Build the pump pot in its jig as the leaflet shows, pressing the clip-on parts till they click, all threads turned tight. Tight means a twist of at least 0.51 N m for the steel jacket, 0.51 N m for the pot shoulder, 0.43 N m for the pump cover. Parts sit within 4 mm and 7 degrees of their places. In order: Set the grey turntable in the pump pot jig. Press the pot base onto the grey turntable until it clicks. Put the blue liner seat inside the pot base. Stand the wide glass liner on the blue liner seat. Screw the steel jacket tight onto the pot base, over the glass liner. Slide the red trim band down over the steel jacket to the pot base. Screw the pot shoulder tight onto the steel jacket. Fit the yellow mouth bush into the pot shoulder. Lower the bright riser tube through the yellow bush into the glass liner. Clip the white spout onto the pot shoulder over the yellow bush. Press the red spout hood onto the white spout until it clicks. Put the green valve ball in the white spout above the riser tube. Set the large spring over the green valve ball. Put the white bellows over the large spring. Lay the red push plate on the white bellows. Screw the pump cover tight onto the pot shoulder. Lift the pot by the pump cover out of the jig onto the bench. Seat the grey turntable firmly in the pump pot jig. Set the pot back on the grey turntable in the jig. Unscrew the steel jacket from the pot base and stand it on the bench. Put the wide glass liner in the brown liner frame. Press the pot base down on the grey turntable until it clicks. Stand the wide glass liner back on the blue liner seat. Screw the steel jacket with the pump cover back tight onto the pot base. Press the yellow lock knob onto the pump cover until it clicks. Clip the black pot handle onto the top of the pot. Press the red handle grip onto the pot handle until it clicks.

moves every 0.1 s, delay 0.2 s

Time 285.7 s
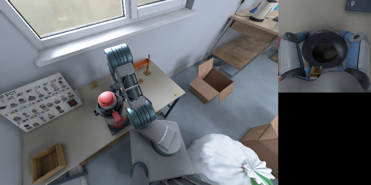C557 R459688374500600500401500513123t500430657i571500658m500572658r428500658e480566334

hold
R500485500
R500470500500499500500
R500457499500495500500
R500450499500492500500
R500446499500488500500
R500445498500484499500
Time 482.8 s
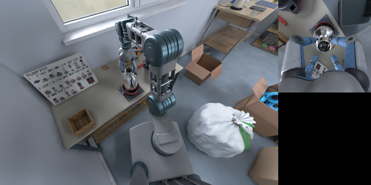C557 R483625383500600500428500431075t500453657i547500657m500547658r453500658e520548322

R507491505500498500500t500488500i512500500m500512500r488500500
R515482512500497500500t500476500i524500500m500524500r476500500
R527479520500495500500t500466500i534500500m500534500r466500500
R535482525500493500500t500473500i529500500m500529500r471500500
R540485529500492500500m500518499
R543487530500492500500m500508499r492500499
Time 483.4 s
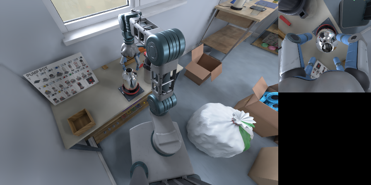C557 R491617389500600500432500426127t500426658i572500658m500572659r428500659e524548326

R543489531500493500500r497500499
R543490531500495500500
R542492531
R541494530
R537497527501500500500e517513524
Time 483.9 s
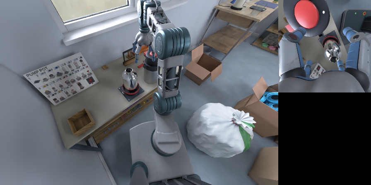C557 R514611405500600499442499419149t500416658i584500658m500584658r416500658e532552337

R531500523
R523505517
R514509511500500500500
R506507505
hold
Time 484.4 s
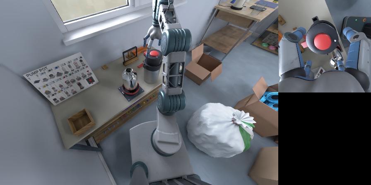C557 R530612417500600500442500418149t500416658i584500658m500584658r416500657e538558347

hold
hold
R499510502
R499521503
R499527502
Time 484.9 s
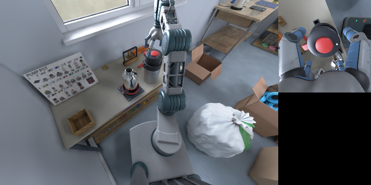C557 R531613418500600500442500418149t500416658i584500658m500584658r416500657e538558347

R500527501
R501523500
R501517500
R500509500
hold
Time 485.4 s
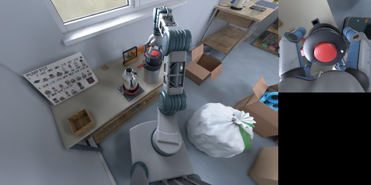C557 R531626419500600499442500418149t500416658i584500658m500584658r416500657e539559348

hold
hold
Rt500505500i495500500m500495500r506500500
Rt500511500i489500500m500488500r512500500
Rt500511500r512500500
Rt500511500i490500500m500489500r512500500
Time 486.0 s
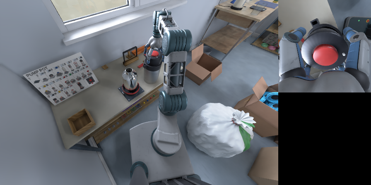C557 R531628419500600500442500418145t500418658i582500658m500582658r418500658e539559348

Rt500502500i500500499m500499500r501500500
Rt500505500i491500501m500490501r510500501
Rt500515501i476500501m500475501r525500501
Rt500525499i462500498m500460497r539500497
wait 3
R500487500
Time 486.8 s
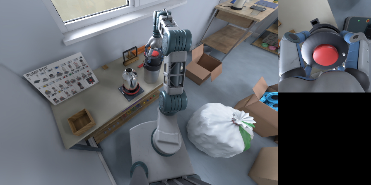C557 R531628419500600500442500418124t500429658i572500658m500572658r429500658e539559348

R499474499
R499461499
R499454498
R499452499501499500500
R499454496
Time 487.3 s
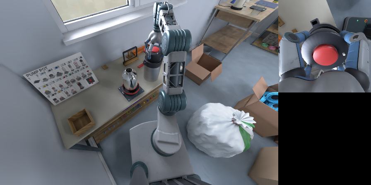C557 R531614419500600500442500418124t500429658i572500658m500572658r429500658e538559348

R499457489502500500500
R500460482505500500500
R501463475507499501500
R502465469508499501500
R502467468508500501500
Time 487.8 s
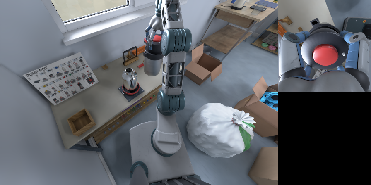C557 R530592412500600507443505418124t500429658i572500658m500572658r429500658e538554341

R501468467508500501500
R500470466508500502500
R499473464508500502500
R498475463508500502500
R495476462507499502500
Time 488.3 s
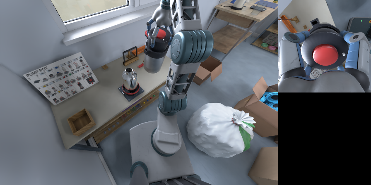C557 R531577395497597522443517419124t500429658i572500658m500572658r429500658e542546317

R492478461507499502500
R490480461506500503500
R486481462505500503500
R482482464503499503500
R477486466501499505500
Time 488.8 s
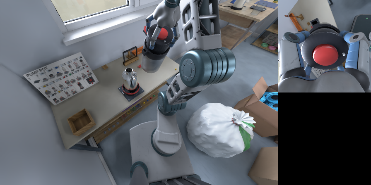C557 R526566375493594534443524422124t500429658i572500658m500572658r429500658e544547296

R473489469500499507500
R468493475499499506500
R463495482499499505500
R460498489
R463500494
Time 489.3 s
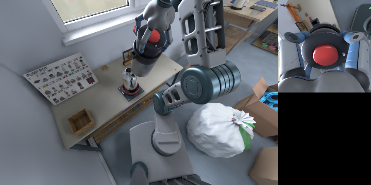C557 R510562360484593533442519421124t500429658i572500658m500572658r429500658e543550289

R471502499500499501500
R479503502499499501500
R490501502
hold
hold
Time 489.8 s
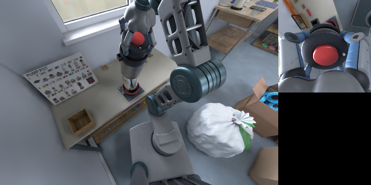C557 R496564359484593531442517420124t500429658i572500658m500572658r429500658e536549291

hold
R500498500
hold
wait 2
R495503506500500500500
R489509512499500499500
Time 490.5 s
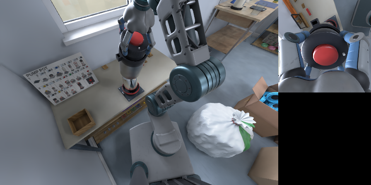C557 R496564359483593532442517420124t500429658i572500658m500572658r429500658e536549291

R488514515497500498500
R490515514496500498500
R493515514496500498500
R493516515495500497500t500523500i464501498r537501497
R492516515495500497500i464501498r537501497
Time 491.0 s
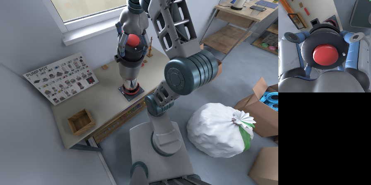C557 R491571366486596526443514419124t500429658i572500658m500572658r429500658e532547298

R492516514495500498500i464501498m499462497r537501497
R493514512496500498500i464501498m499462497r537501497
R495512510496500498500i464501498m499462497r537501497
R497506506i464501498m499462497r537501497
Ri464501498m499462497r537501497
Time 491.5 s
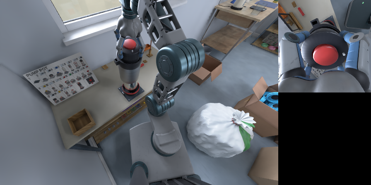C557 R487580373492598516443508418124t500429658i572500658m500572658r429500658e527546307

Ri464501498m499462497r537501497
Ri464501498m499462497r537501497
Ri464501498m499462497r537502497
Ri464502498m499462497r537502497
Ri464502498m499462497r537502497
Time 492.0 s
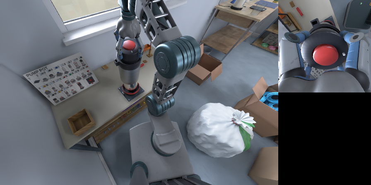C557 R487582374492599514443508418124t500429658i572500658m500572658r429500658e527546308

Ri464502498m499462497r537502497
Ri464502498m499462497r537502497
R501498499500500500500i464502498m499462497r537502497
Ri464502498m499462497r537502497
Ri464502498m499462497r537502497
Ri464502498m499462497r537502497
R500499501500500500500i465502498m499462497r537502497
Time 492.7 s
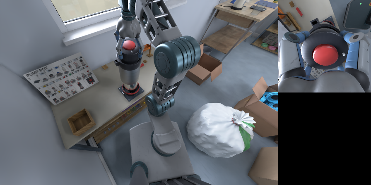C557 R487582374492599514443507418124t500429658i572500658m500572658r429500658e527546308

R498506505498500499500i465502498m499462497r537502497
R495513509497500498500i465502498m499462497r537502497
R494517510496500498500i465502498m499462497r537502497
R494517510496500498500i465502498m499462497r537502497
R495516510496500498500i465502498m499462497r537502497
R495516510497500498500i465502498m499462497r537502497
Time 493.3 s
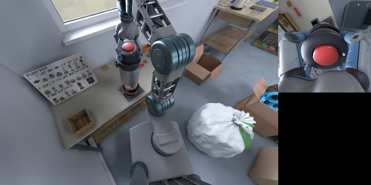C557 R485588378495600508444504418124t500429658i572500658m500572658r429500658e523546314

R496517508497500498500i465502498m499462497r537502497
R497518507497500498500i465502498m499462497r537502497
R497518506498500499500i465502498m499462497r537502497
R497519505498500499500i465502498m499462497r537502497
R499519502499500500500i465502498m499462497r537502497
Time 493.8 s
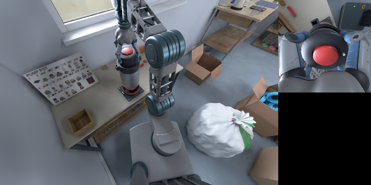C557 R483599383500600502444501417124t500429658i572500658m500572658r429500658e519548321

R500518501i465502498m499462497r537502497
R501515500i465502498m499462497r537502497
R500511499500500500500i465502498m499462497r537502497
R500506499i465502498m499462497r537502497
Ri465502498m499462497r537502497
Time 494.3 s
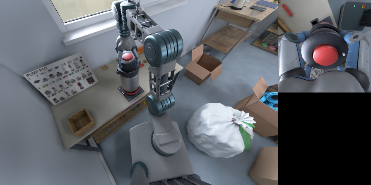C557 R482610384500600500444500417124t500429658i572500658m500572658r429500658e519548322

R501499499i465502498m499462497r537502497
Ri465502498m499462497r537502497
R500498500i465502498m499462497r537502497
R500497500i465502498m499462497r537502497
Ri465502498m499462497r537502497
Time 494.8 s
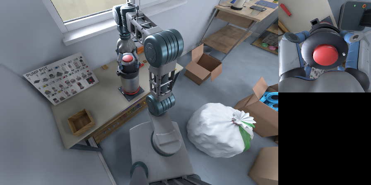C557 R482611384500600500444500417124t500429658i572500658m500572658r429500658e520548322

Ri465502498m499462497r537502497
R500498499i465502498m499462497r537502497
R500500498i465502498m499462497r537502497
R500500498i465502498m499462497r537502497
Ri465502498m499462497r537502497
Ri465502498m499462497r537502497
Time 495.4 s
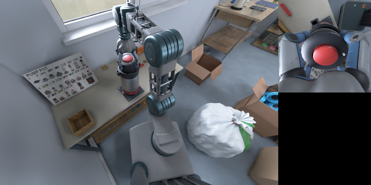C557 R482612383500600500444500417124t500429658i572500658m500572658r429500658e520548321

Ri465502498m499462497r537502497
Rt500524500i465502498m499462497r537502497
R500498500i465502498m499462497r537502497
R500499500i465502498m499462497r537503497
R501500500i465503498m499462497r537503497
R501500499i465503498m499462497r537503497
R500500499i465503498m499462497r537503497
R500500500i465503498m499462497r537503497
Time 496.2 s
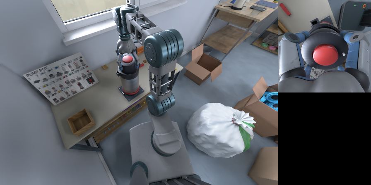C557 R482613383500600500444500417124t500429658i572500658m500572658r429500658e520548321

R500500500i465503498m499462497r537503497
R501500499i465503498m499462497r537503497
R501500499i465503498m499462497r537503497
R500500499i465503498m499462497r537503497
Ri465503498m499462497r537503497
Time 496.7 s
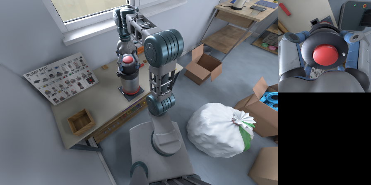C557 R482614383500600500444500417124t500429658i572500658m500572658r429500658e520548321

R500498500i465503498m499462497r537503497
Ri465503498m499462497r537503497
Ri465503498m499462497r537503497
Ri465503498m499462497r537503497
Ri465503498m499462497r537503497
R500498499i465503498m499462497r537503497
Ri465503498m499462497r537503497
Ri465503498m499462497r537503497
R500498499i465503498m499462497r537503497
Ri465503498m499462497r537503497
Ri465503498m499462497r537503497
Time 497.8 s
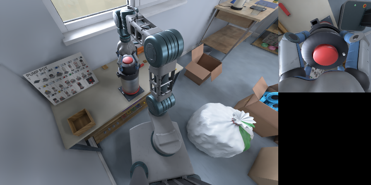C557 R482615383500600500444500417124t500429658i572500658m500572658r429500658e520548321

Ri465503498m499462497r537503497
Ri465503498m499462497r537503497
R500498500i465503498m499462497r537503497
Ri465503498m499462497r537503497
R500499500i465503498m499462497r537503497
Ri465503498m498462497r537503497
R500499499500500500500i465503498m498462497r537503497
Ri465503498m498462497r537503497
Ri465503498m498462497r537503497
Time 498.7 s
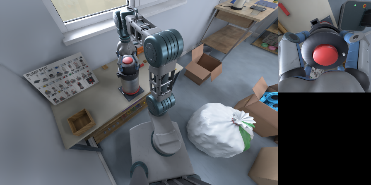C557 R482615383500600500444500417124t500429658i572500658m500572658r429500658e520548322

R500499500i465503498m498462497r537503497
Ri465503498m498462497r537503497
R500498500i465503498m498462497r537503497
Ri465503498m498462497r537503497
Ri465503498m498462497r537503497
Ri465503498m498462497r537503497
Ri465503498m498462497r537503497
Ri465503498m498462497r537503497
Ri465503498m498462497r537503497
R501498499500505500500i465503498m498462497r537503497
R501498500500511500500i465503498m498462497r537503497
R500499500500519500500i465503498m498462497r537503497
R500499500500526500500i465503498m498462497r537503497
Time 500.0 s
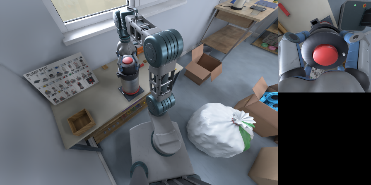C557 R482615383500600500439500420124t500429658i572500658m500572658r429500658e519548321

R500499500500533500500i465503498m498462497r537503497
R500499500500539500500i465503498m498462497r537503497
R501499500500546500500i465503498m498462497r537503497
R501499500500551501500i465503498m498462497r537504497
R500499500500553501500i465504498m498462497r537504497
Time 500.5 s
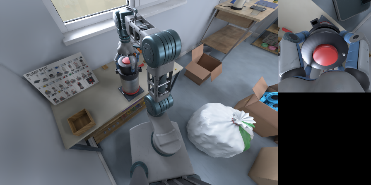C557 R482615383500600500405500468124t500429658i572500658m500572658r429500658e517548320

R500499500500554500500i465504498m498462497r537504497
R500500500500554500500i465504498m498462497r537504497
R500499500500553501500i465504498m498462497r537504497
R501499500500553501500i465504498m498462497r537504497
R500499500500554500500i465504498m498462497r537504497
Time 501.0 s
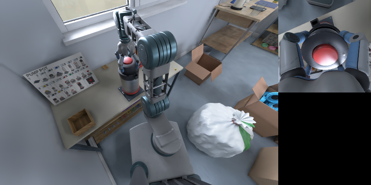C557 R482616383500600500422500562124t500429658i572500658m500572658r429500658e513547318

R500499500500554500500i465504498m498462497r537504497
R501499500501554501500i466504498m498462497r537504497
R501499500501553501500i466504498m498462497r537504497
R500499500500553500500i466504498m498462497r537504497
R500499501500554500500i466504498m498462497r537504497
